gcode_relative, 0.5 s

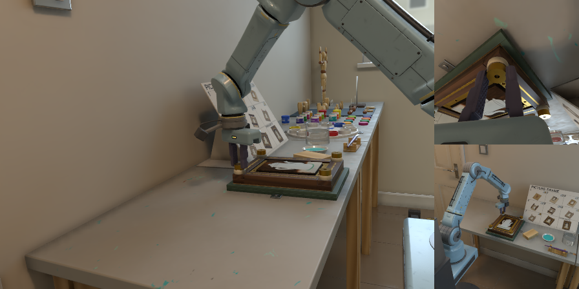R 567 -133 69, 0 0 -100, 90 -43 0, 25. Base. Camera 203 691 304, 44 -87 -20, -90 -43 -7

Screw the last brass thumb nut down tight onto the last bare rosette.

G91 G1 X-11.0 Y-5.7 Z-1.2 A-0.1 B0.2 C-61.6 S0.2
